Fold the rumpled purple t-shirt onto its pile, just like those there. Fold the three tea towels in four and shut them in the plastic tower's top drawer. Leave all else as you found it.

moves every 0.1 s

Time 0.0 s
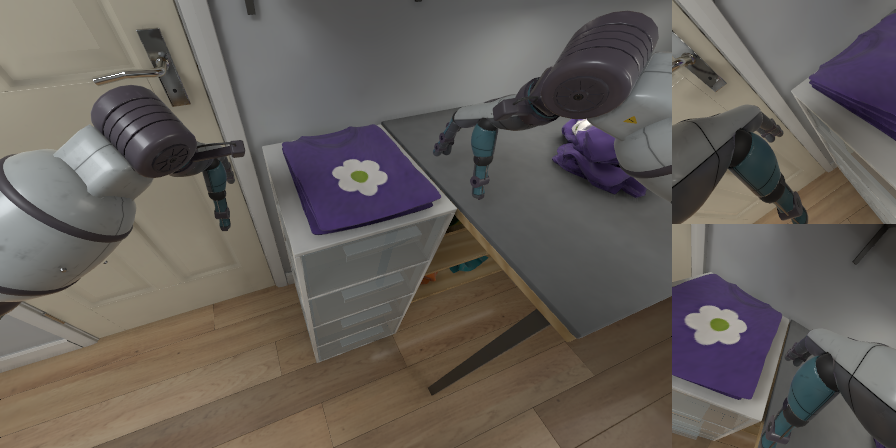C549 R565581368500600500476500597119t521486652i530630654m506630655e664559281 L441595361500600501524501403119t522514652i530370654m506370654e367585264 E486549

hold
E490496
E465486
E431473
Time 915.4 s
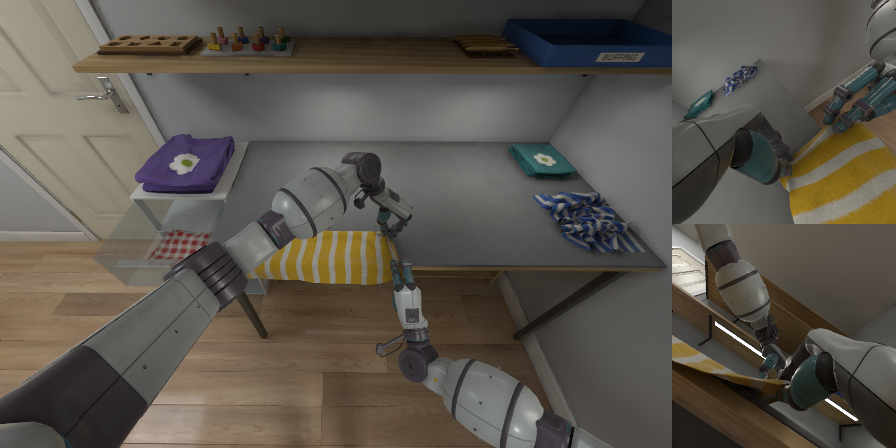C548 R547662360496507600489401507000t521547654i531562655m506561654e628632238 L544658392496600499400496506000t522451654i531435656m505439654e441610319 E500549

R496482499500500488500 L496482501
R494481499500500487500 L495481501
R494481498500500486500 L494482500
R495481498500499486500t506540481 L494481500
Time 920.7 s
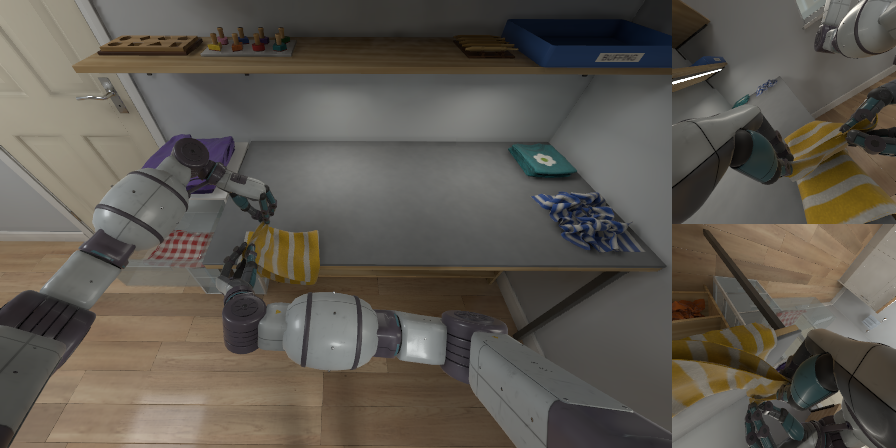C548 R441647362510500600416554508000t520548653i531562655m506561655e568633297 L446646394520598499402520499000t522451654i531435656m506438654e380608292 E500549

R480523495500499492500e476501502 L486523504
R480523495500499492500e477500503 L486522504
R482520495500499493500 L488519504
R488512494 L494512503
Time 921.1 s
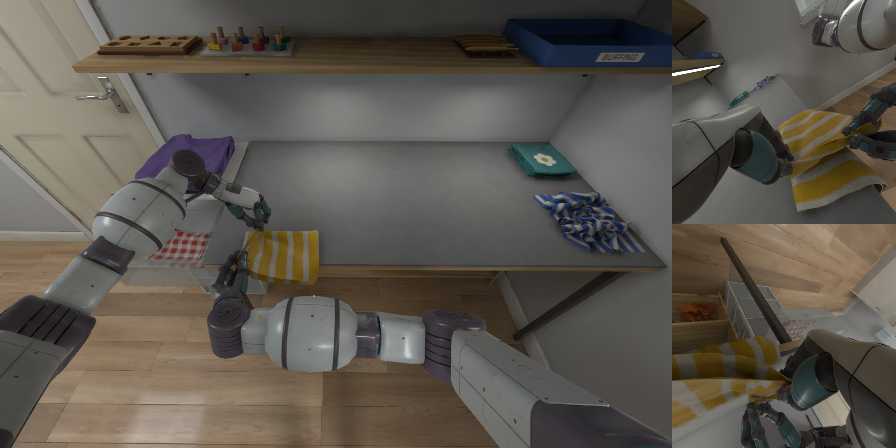C549 R434656362510499600423563508000t520548653i531562655m506561655e559633298 L440654394520598499402520498000t522451654i531435656m506438654e380609290 E500549

L499504503
hold
hold
hold
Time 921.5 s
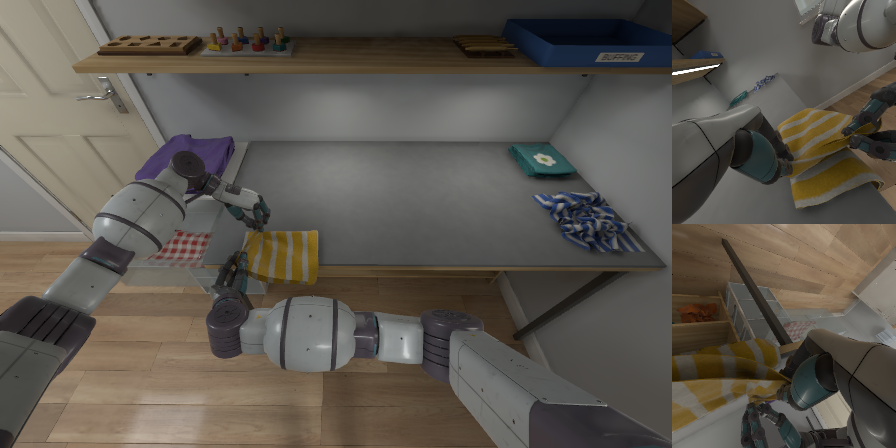C548 R434656362509499600423563508000t520548653i531562655m506561655e558633298 L439654394519598499402519498000t522451654i531435656m506438654e380609290 E500549

hold
hold
hold
hold
R493504494500500498500 L500505501501499505500
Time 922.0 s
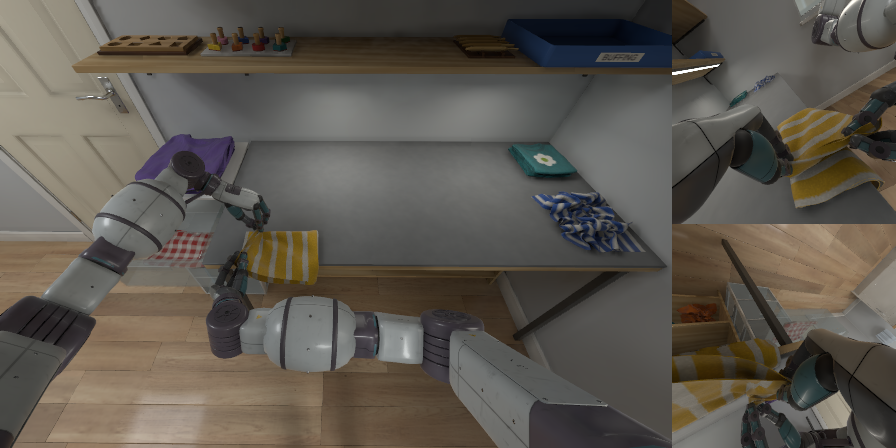C548 R434656362509499600423563508000t520548653i531562655m506561655e558633298 L439654394519598499402519498000t522451654i531435656m506438654e380609290 E500549

R490510494500500497500 L499510499501500511500
R488513494500499497500 L498513498501500513500
R489512495500499497500 L498512498501500512500
R493507496 L499507499501500508500
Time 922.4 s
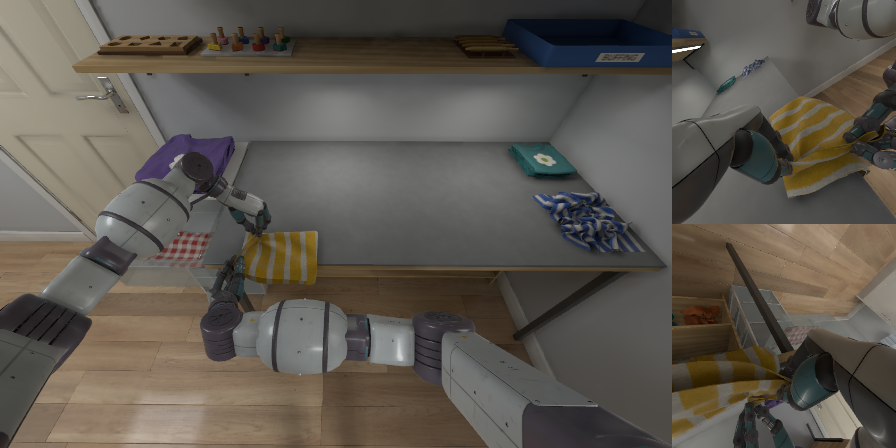C548 R430661361509499600425566507000t520548653i531562655m506561655e554633297 L438659392503600499400503498000t522450654i531435656m506438654e379608290 E500549

hold
R498500497
hold
hold
Rt507537482i497475487 L500501501i497528487m501511494e499497501
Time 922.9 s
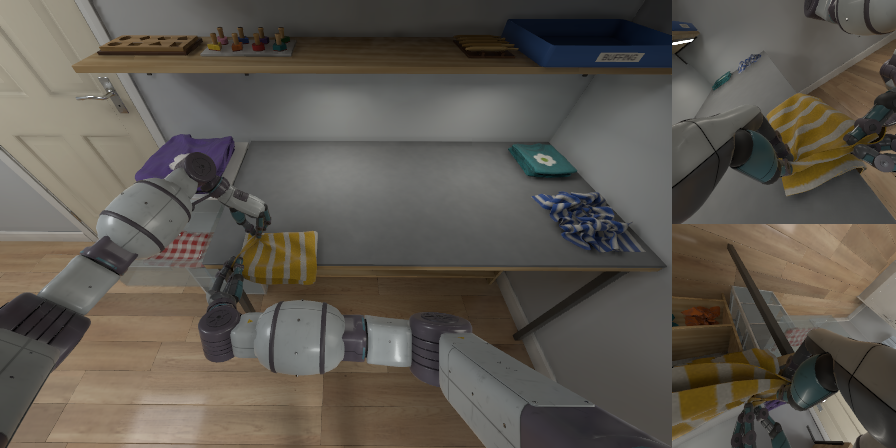C548 R430662361509499600426567507000t520548653i531562655m506561655e553634297 L437660392500600499400500498000t522450654i531435656m506438654e379608290 E500549

R498499496t505524490i498487494m501496496 L500502501t502475489i498516493m501503497e498497501
Rt503502497i499508500m500512499 L499501502t500499497i499496498m500489499
R499500495t502487500i499512499m500513498 L499502501t499514500i499485499m500481501
R499499495t502483501i499517500m500517500 L499500502t500518500i499481500m500482500
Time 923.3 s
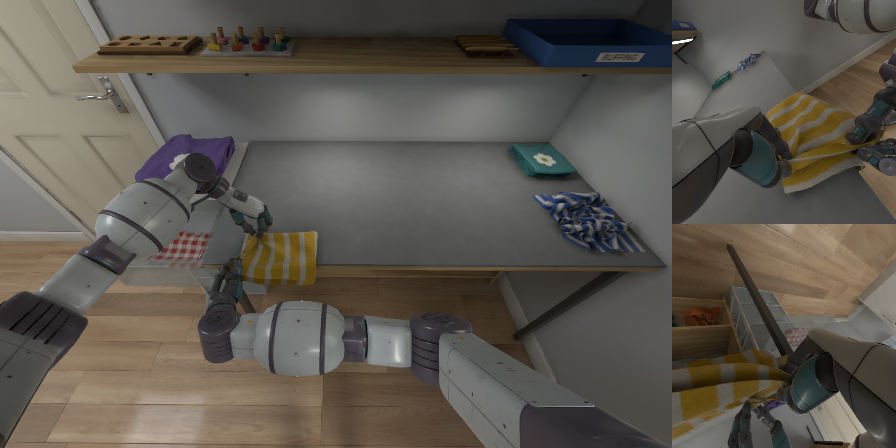C548 R429662360509499600426567507002t521547652i530569654m506571653e553634296 L437660392500600500400500498003t522453652i530430654m506428654e378607291 E500549

Rt501484502i499517500 L499501500t500517501i499486500m500489501
R500500498t500494501i500509500 L498501500t500506500i500495500
R500500498i500502500m500501500 Li500501499
R500500498t500501500 L498501500t500499500
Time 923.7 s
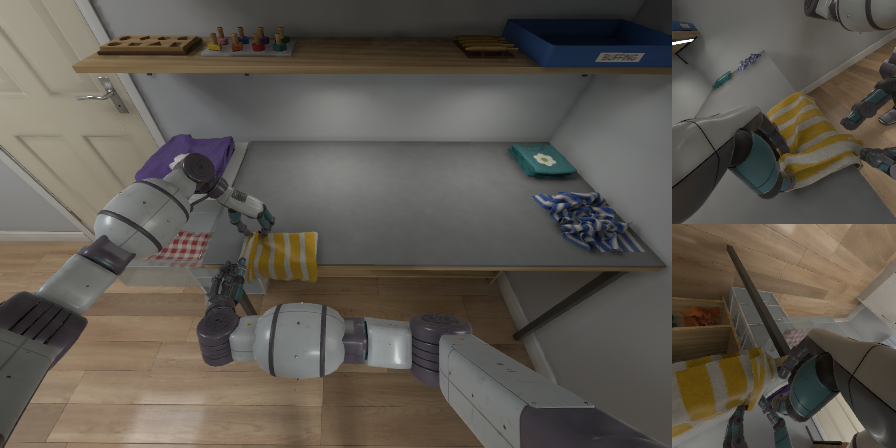C548 R429662359509499600426567507030t522533654i530583654m506583655e553634296 L436660393500600500400500498030t521467653i530417655m506417655e378607291 E500549

R500500498 L498501500t500499500i500501500
hold
L499500500
hold
